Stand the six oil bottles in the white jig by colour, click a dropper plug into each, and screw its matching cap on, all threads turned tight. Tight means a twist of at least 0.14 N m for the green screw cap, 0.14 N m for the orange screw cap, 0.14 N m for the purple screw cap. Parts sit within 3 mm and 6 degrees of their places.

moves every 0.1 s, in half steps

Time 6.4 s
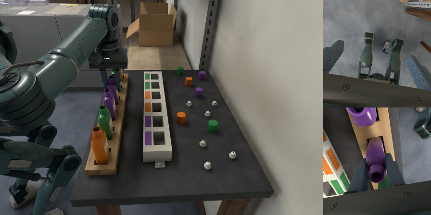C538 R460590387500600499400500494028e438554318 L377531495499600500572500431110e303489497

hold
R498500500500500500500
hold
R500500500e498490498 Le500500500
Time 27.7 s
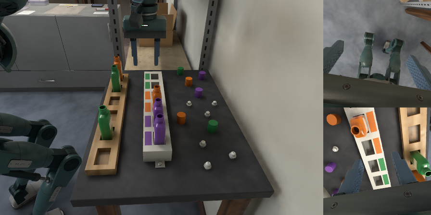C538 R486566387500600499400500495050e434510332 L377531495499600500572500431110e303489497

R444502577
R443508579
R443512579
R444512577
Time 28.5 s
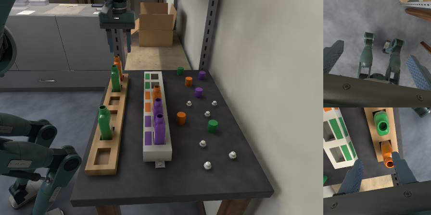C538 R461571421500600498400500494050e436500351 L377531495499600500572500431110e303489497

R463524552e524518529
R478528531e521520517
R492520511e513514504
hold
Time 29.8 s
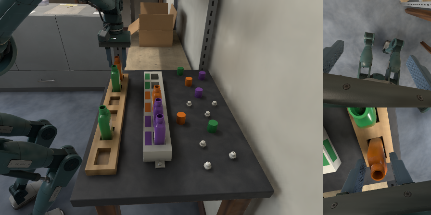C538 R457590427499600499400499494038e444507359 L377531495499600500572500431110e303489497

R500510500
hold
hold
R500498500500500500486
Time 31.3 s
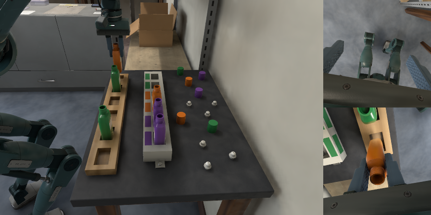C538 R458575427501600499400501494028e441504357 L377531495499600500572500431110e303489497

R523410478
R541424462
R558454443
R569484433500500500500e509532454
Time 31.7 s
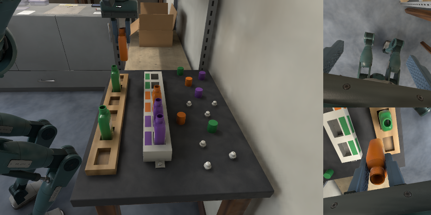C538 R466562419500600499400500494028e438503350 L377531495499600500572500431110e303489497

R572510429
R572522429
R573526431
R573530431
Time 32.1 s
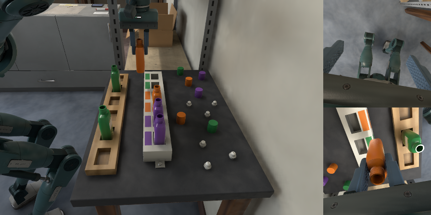C538 R484566402499600499400499494028e441512341 L377531495499600500572500431110e303489497

R569536433
R562544440
R542550457
R521546479500502500500
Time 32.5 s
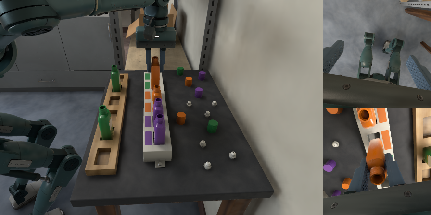C538 R495576390499600499400499494028e443519337 L377531494499600500572500431110e303489497

R507528493
hold
R500500502
hold
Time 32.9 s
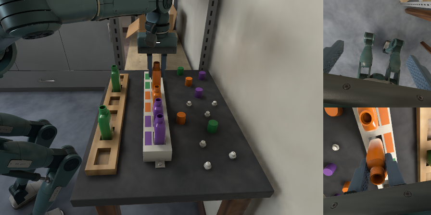C538 R495579390499600499400499495028e443520337 L377531495499600500572500431110e303489497

R500500500
R498508500
R498516500
R500526500
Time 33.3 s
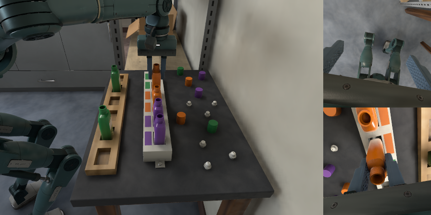C538 R495581390499600499400499495028e444521336 L377531495499600500572500431110e303489497

R500532500
R500536500
R500536500
R500526500
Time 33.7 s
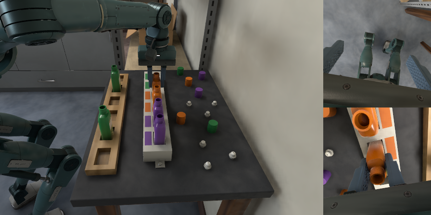C538 R495589390499600499400499495028e445523336 L377531495499600500572500431110e303489497

R500514500500500500516
R500506500
hold
hold
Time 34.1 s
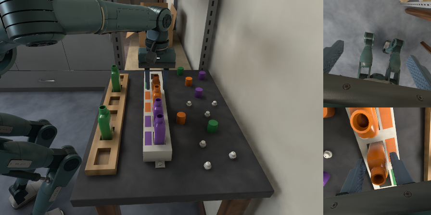C538 R495590390499600499400499495044e445524337 L377531495499600500572500431110e303489497

hold
hold
hold
R500472500500500498506
R500440498
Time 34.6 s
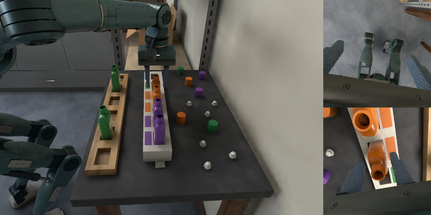C538 R496588390500600499400500495044e444523336 L377531495499600500572500431110e303489497

R493420493e489484492
R485416482
R472426462
R458442448
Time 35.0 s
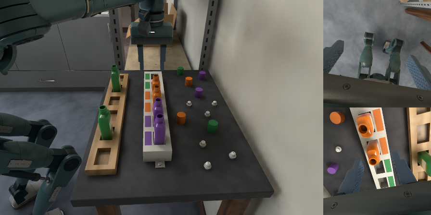C538 R491569384500600499400500495050e440521331 L377531495499600500572500431110e303489497

R455466444500498502500
R455486444e488580447
R460496449e496598458
R472502464e503582479
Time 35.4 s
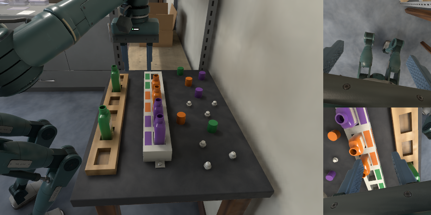C538 R482565372500600500400500494050e437537320 L377531494499600500572500431110e303489497

R480502477e498542488
R483504480e488512484
R481502479498500500500e479488481
R483502478
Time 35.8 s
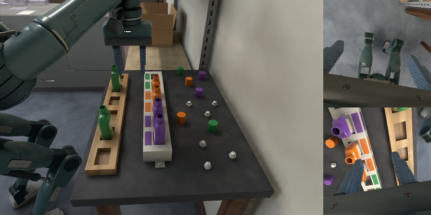C538 R478566368500600499400500495050e435541316 L377531495499600500572500431110e303489497

R483504478
R480502475
R465504457e430442464
R450508435e403436456
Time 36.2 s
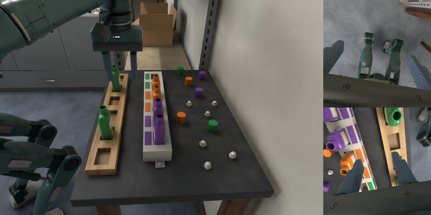C538 R472567360500600499400500494050e424531309 L377531495499600500572500431110e303489497

R445516427
R450528435
R467538456
R483538478
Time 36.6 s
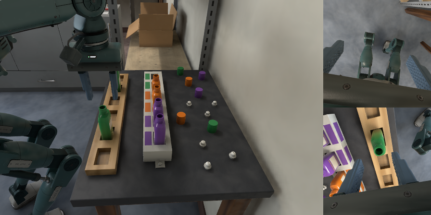C538 R463573348500600499400500494050e405525302 L377531494499600500572500431110e303489497

R495524493
hold
hold
R500500502
R500504500
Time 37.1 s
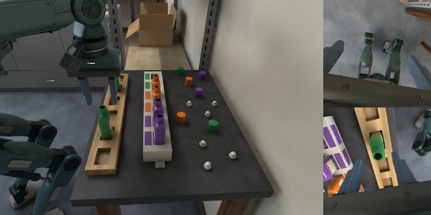C538 R462575347500600499400500494050e404525301 L377531495499600500572500431110e303489497

R498526500
R498550498
R498560498
R500556500500500500487
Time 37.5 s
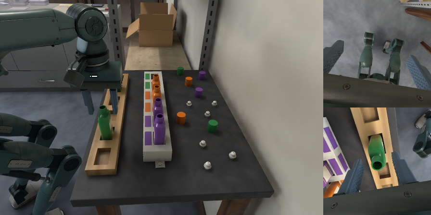C538 R462584347500600499400500494050e404526301 L377531494499600500572500431110e303489497

R500540500
R500522500
R500510500
hold
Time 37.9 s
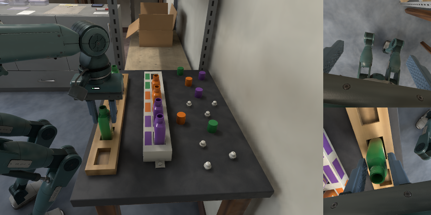C538 R462590347500600499400499494037e404527301 L377531495499600500572500431110e303489497

hold
R500500500500500500486
hold
hold
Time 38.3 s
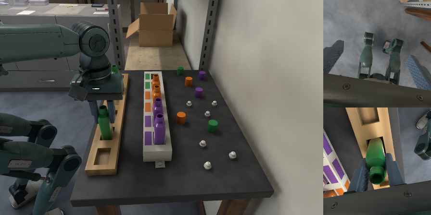C538 R462591347500600499400500494028e404527301 L377531495499600500572500431110e303489497

hold
hold
R500500500500500500493
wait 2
R500470502500500500504
R503440508
R514426526
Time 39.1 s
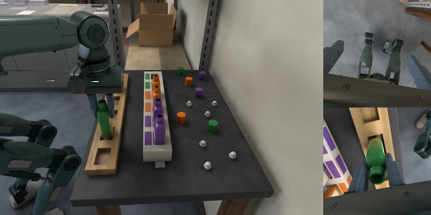C538 R462584348500600499400500494028e404526301 L377531494499600500572500431110e303489497

R527430549
R538446567e581522529
R542460577e595534539
R539468573e585524544
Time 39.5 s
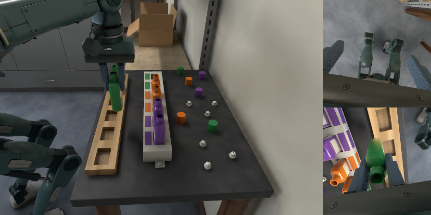C538 R470572361499600499400499494028e420530308 L377531494499600500572500431110e303489497

R534474566e573524546
R531476558e569538546
R525480545e552530539
R521484535e527488530
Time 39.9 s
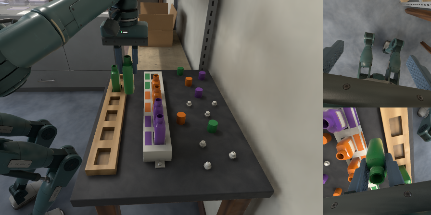C538 R476567374499600499400499495028e435536317 L377531495499600500572500431110e303489497

R519484536e508446527
R520482538e500428530
R525478547e502420544
R536472564
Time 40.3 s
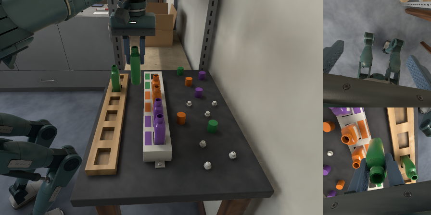C538 R481563382499600499400499494028e436522325 L377531494499600500572500431110e303489497

R544468579
R547470586
R544490582
R539522573
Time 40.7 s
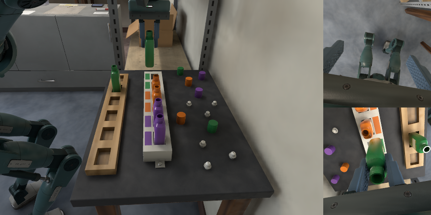C538 R491558401499600498400499494028e441509346 L377531495499600500572500431110e303489497

R528554551502502498500
R513582522
R505586503
R502568498500500500500
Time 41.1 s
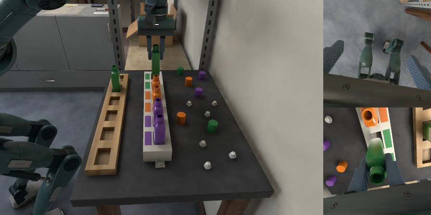C538 R494574408500600499400500494028e445512352 L377531494499600500572500431110e303489497

R500542498
R500516498
hold
hold
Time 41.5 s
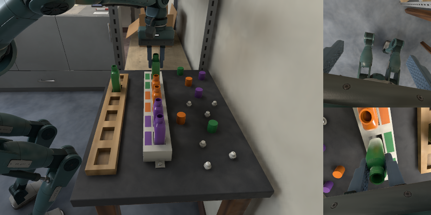C538 R494579408500600499400500494028e446513352 L377531494499600500572500431110e303489497

R498508498
R498518498
R500526500
R500530500
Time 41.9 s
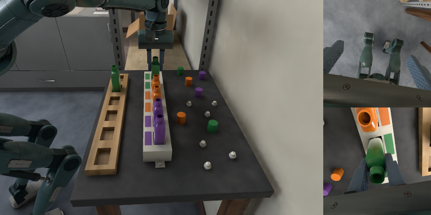C538 R494583407500600499400500494028e447514351 L377531494499600500572500431110e303489497

R500536500
R500536500
R500526500
R500516500500500500516
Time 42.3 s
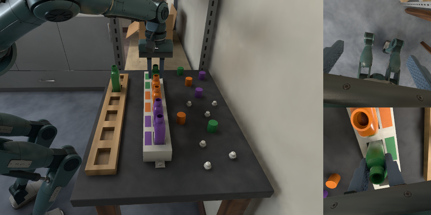C538 R494590408500600499400500494028e448516352 L377531495499600500572500431110e303489497

hold
hold
hold
hold
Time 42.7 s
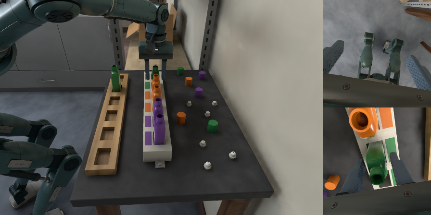C538 R494591407500600499400500494044e448517352 L377531495499600500572500431110e303489497

hold
hold
R500470500500500500506
R500438500
R492418501
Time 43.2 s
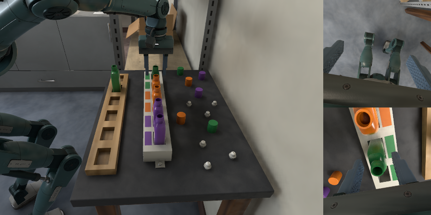C538 R494584407500600499400500494050e447515352 L377531495499600500572500431110e303489497

R482414501
R454430501e478480475
R425456501
R411486499
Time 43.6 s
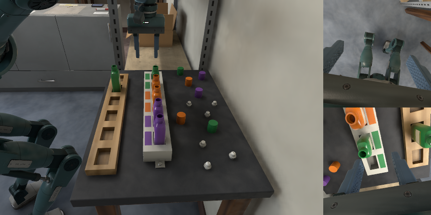C538 R487570408500600499400500494050e442510346 L377532495499600500572500431110e303489497

R403506498
R401516498
R407518499
R432526502
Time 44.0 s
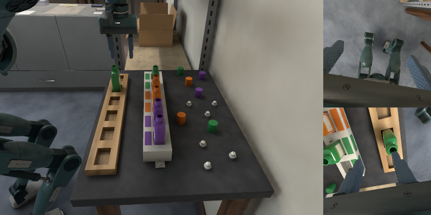C538 R466571407501600499400501494050e437510338 L377531494499600500572500431110e303489497

R460532500
R482522501
R494508501
hold
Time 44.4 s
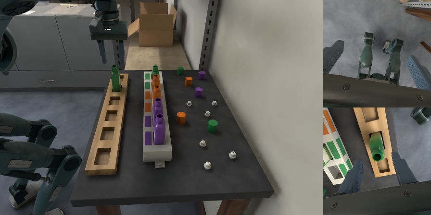C538 R458576407501600499400501494050e437510336 L377531494499600500572500431110e303489497

hold
R500526500
R500552500
R500560500
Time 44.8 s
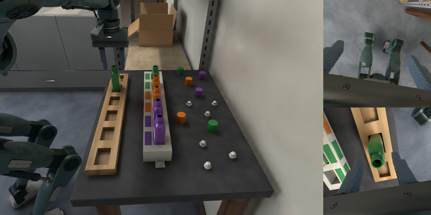C538 R458583407500600499400500494050e439512337 L377531495499600500572500431110e303489497

R500556500500500500487
R500542498
R500524498
hold
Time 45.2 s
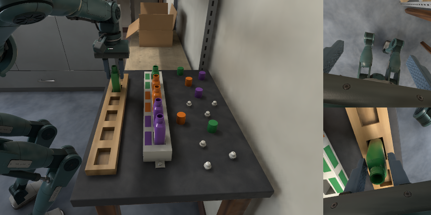C538 R458591407500600499400500494037e441514338 L377531495499600500572500431110e303489497

hold
R500500502500500500486
hold
R500500500
hold
R500500500500500500492
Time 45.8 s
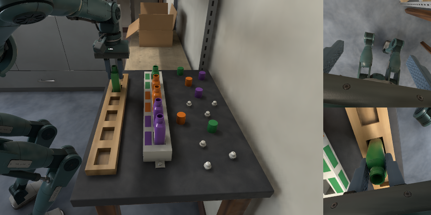C538 R458591407500600499400500494028e441514338 L377531495499600500572500431110e303489497

hold
hold
R500468500500500500504
R504438501
R524420511
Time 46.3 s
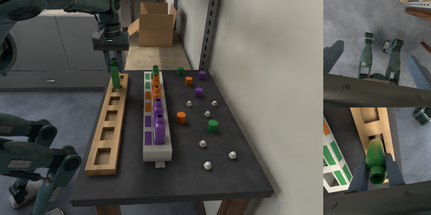C538 R459582408500600499400500494028e439513337 L377531494499600500572500431110e303489497

R543420520500500500500
R561430530
R572442536
R580448539
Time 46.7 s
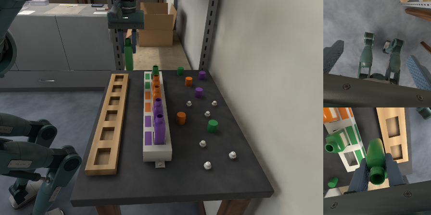C538 R473567414499600499400499494028e439506346 L377531495499600500572500431110e303489497

R582454539
R585472540
R582500539
R561542528
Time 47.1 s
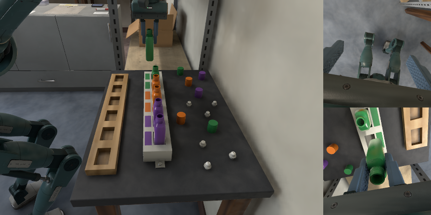C538 R490564423499600499400499494028e443506363 L377531495499600500572500431110e303489497

R537576515
R517576506
R504558499
R498530498
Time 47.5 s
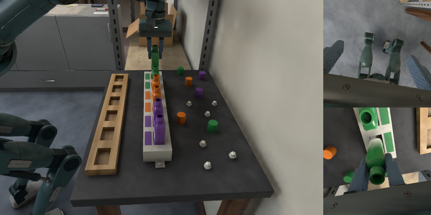C538 R493579424499600499400499494028e447511367 L377531495499600500572500431110e303489497

R500508498
R500500500
hold
R500502500
R500508500
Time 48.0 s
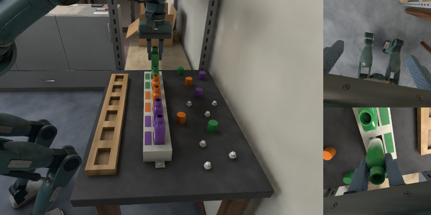C538 R493579424500600499400500494028e448511366 L377531495499600500572500431110e303489497

R500516500
R500526500
R500532500
R500536500
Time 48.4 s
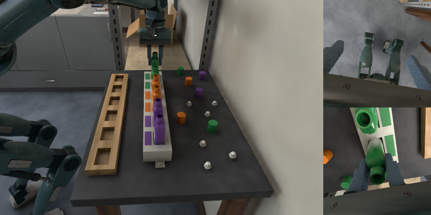C538 R493585424500600499400500494028e448513367 L377531495499600500572500431110e303489497

R500536500
R500526500
R500514500500500500516
hold
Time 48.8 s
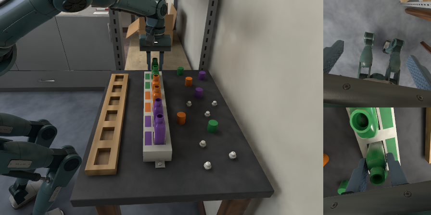C538 R493590424500600499400500494038e450515367 L377531495499600500572500431110e303489497

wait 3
R500500500
hold
hold
R500474500e499496492
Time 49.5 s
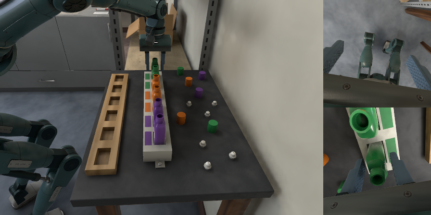C538 R493591424500600499400499494044e450515367 L377531495499600500572500431110e303489497

R499446496
R501432482
R502432461
R505452435
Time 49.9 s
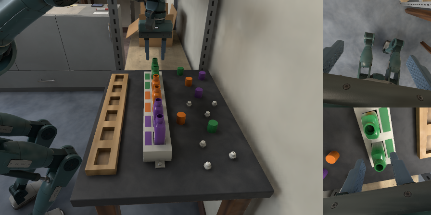C538 R494576418500600499400500494044e447511362 L377532495499600500572500431110e303489497

R504474417
R505488408
R505492412
R504496429
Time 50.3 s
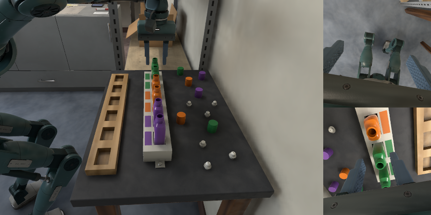C538 R495573401500600499400500494044e444513346 L377531494499600500572500431110e303489497

R503500449
R500500476
R501500492
hold
hold
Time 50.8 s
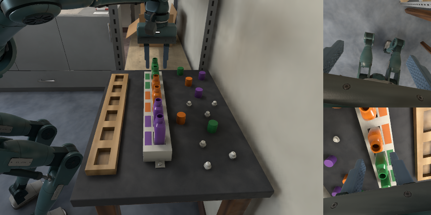C538 R495573394500600499400500494044e443515341 L377531495499600500572500431110e303489497

hold
B503496504
B508489510
B514481517
